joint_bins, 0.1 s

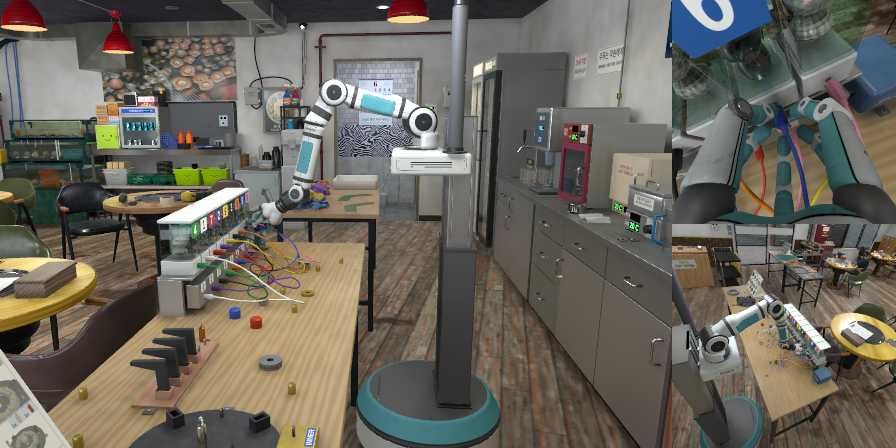R joints -12 65 100 -153 42 -28, 727 65 968, 80 -14 -58, -59 -25 -77, 33, tips 0 -24 147, 24 -8 147, 15 20 146, -14 20 146, -24 -8 146. Torso joints 919. Base. Camera 137 2084 1418, 12 -97 -21, -99 -12 -1

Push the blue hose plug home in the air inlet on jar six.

128 128 128 128 128 128 26 128 128 128 124 130 124 126 124 124 130 124 124 131 129 125 128 128 128 128
